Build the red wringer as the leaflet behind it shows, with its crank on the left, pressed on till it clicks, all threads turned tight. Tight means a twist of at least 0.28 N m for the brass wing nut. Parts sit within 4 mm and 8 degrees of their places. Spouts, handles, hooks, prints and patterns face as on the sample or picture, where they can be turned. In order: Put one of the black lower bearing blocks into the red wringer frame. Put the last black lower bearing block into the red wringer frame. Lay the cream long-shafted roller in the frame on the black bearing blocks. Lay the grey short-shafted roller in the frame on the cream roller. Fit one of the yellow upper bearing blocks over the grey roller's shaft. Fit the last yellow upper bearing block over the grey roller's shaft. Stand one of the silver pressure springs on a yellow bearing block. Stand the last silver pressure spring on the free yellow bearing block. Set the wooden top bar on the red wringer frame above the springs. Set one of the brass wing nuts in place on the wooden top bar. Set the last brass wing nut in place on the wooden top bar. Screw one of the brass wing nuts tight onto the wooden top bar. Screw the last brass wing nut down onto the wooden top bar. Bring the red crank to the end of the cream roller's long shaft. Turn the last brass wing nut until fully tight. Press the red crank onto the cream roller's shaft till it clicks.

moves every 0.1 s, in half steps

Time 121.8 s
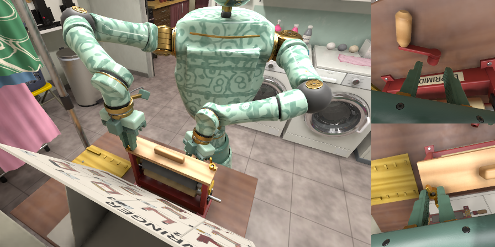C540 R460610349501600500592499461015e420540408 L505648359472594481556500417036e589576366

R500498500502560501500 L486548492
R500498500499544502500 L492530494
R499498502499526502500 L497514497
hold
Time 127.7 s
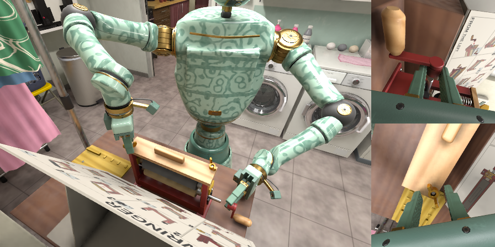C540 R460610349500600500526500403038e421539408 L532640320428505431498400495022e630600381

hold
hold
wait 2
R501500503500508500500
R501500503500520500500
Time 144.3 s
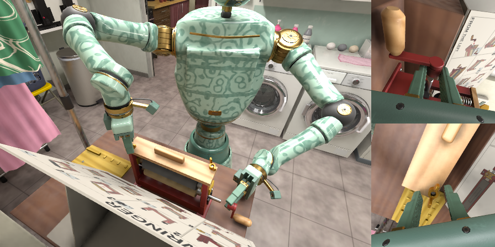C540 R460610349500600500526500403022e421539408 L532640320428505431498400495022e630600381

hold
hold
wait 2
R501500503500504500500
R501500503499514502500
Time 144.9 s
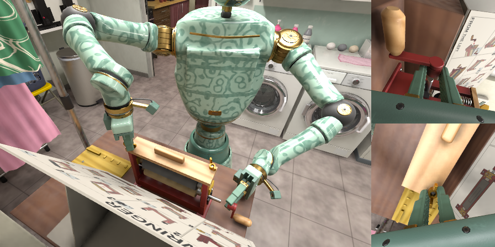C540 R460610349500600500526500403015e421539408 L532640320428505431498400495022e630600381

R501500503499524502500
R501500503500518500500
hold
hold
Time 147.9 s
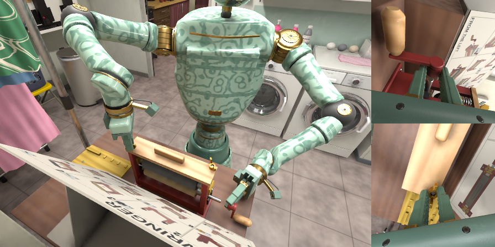C540 R460610349500600500515500401015e421539408 L532640320428505431498400495022e630600381

hold
hold
R499500502500500500525
hold
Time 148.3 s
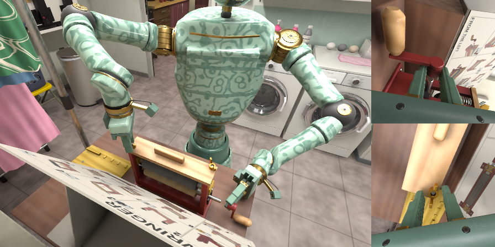C540 R460610349501600500513500401030e421539408 L532640320428505431498400495022e630600381

hold
R502498501
R502496501
R500490500
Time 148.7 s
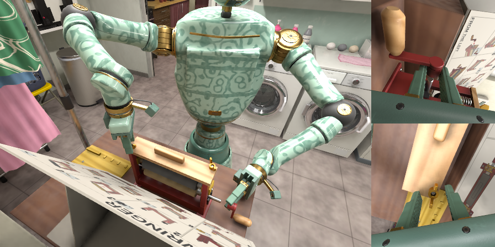C540 R460610349500600500513500401040e421539408 L532640320428505431498400495022e630600381

R499482502500498500500
R499476502500492500500
R500476500500486500500
R500494500500486500500
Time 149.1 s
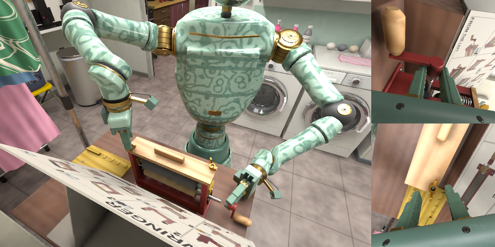C540 R460605349500600500520500402040e421537409 L532640320428505431498400495022e630600381

R501516503500486500500
R501524503
R500518500
R500510500
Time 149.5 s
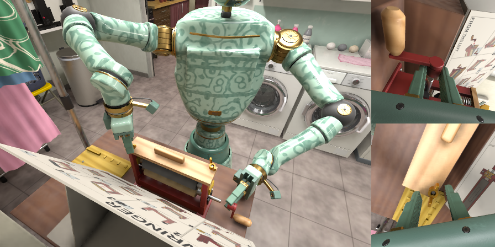C540 R460610349500600500525500403040e421539408 L532640320428505431498400495022e630600381

hold
hold
R499498502500500500460
hold
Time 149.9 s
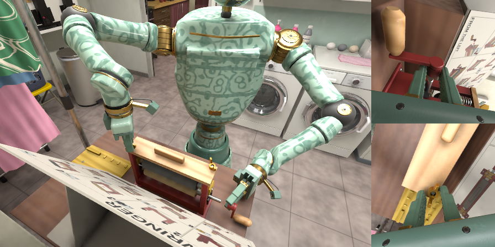C540 R460610349500600500525500403025e421540408 L532640320428505431498400495022e630600381

hold
hold
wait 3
R501500503499512502500
R501500503499524502500
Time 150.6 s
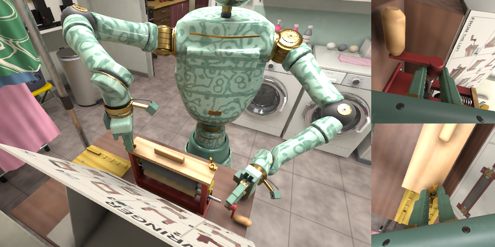C540 R460610349500600500519500402015e421539408 L532640320428505431498400495022e630600381

R501500503500518500500
hold
hold
R501500503499500502525
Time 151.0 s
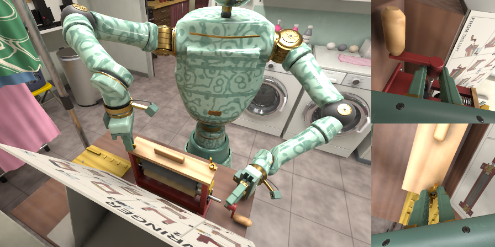C540 R460610349500600500514500401021e421539408 L532640320428505431498400495022e630600381

hold
R500498500
hold
R500494500
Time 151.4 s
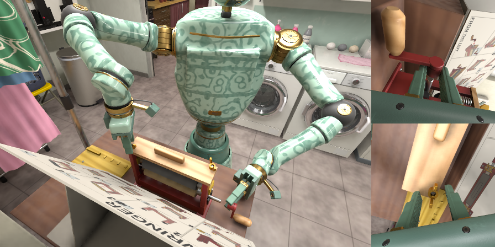C540 R460610349500600500514500401040e421539408 L532640320428505431498400495022e630600381

R499488502
R499480502500496500500
R499474502500490500500
R502482501500486500500
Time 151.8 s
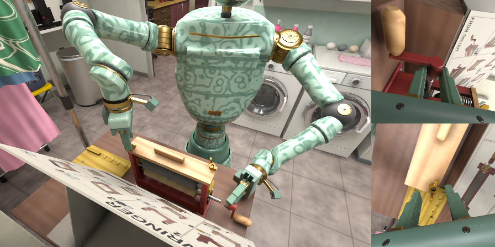C540 R460606349500600500519500402040e421537409 L532640320428505431498400495022e630600381

R502506501500484500500
R502522501501488498500
R499522502
R499514502
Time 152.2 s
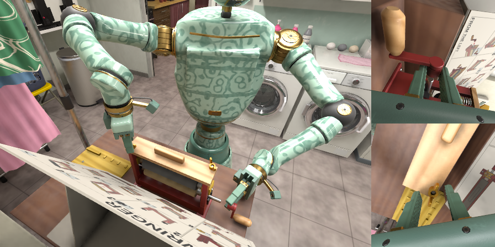C540 R460609349500600500526500403040e421539408 L532640320428505431498400495022e630600381

hold
R500500500
R500500500497500501460
hold
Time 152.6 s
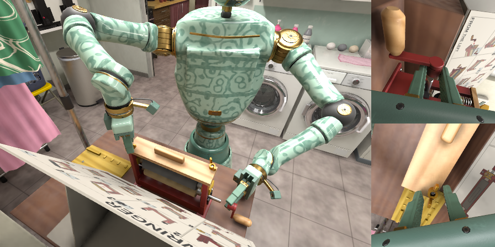C540 R460610349500600499526499403019e421540408 L532640320428505431498400495022e630600381

R499498502500500500500
hold
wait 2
R501498503500502500500
R501498503500514500500
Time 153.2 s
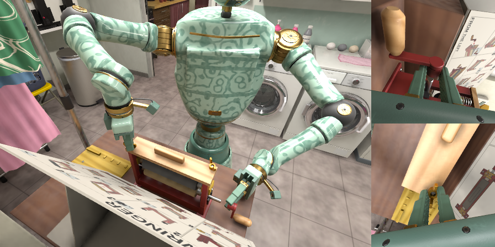C540 R460610349500600499525500403015e421540408 L532640320428505431498400495022e630600381

R501498503500524500500
R501498503500518500500
hold
hold
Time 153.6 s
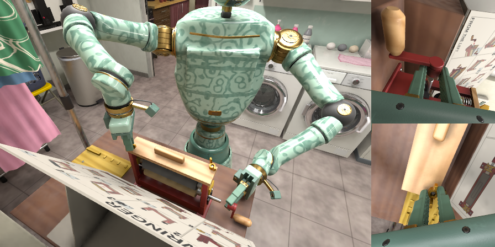C540 R460610349500600499513499401015e421539408 L532640320428505431498400495022e630600381

R501498503500500500525
hold
hold
hold
R500498500
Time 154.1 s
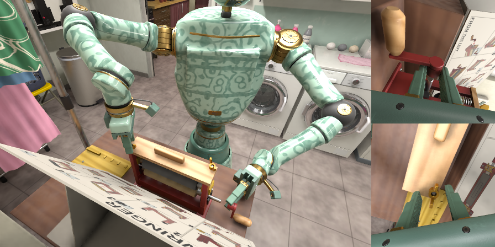C540 R461610349500600499513499401040e421539408 L532640320428505431498400495022e630600381

R500490500
R500482500500498500500
R499476502500492500500
R499476502500486500500
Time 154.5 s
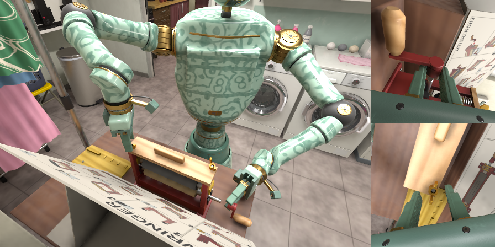C540 R460608349500600500515500401040e421538409 L532640320428505431498400495022e630600381

R500494500500484500500
R500516500500486500500
R499524502500492500500
R499520502
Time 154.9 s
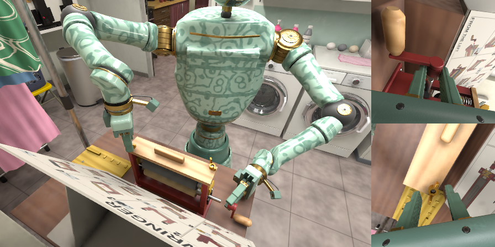C540 R460609349500600500525500403040e421539408 L532640320428505431498400495022e630600381

hold
R502502501
hold
R499500502500500500460
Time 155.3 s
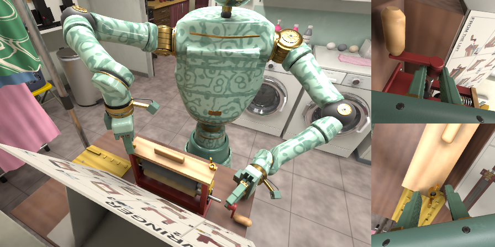C540 R460610349500600500526500403040e421540408 L532640320428505431498400495022e630600381

R499498502
hold
hold
hold
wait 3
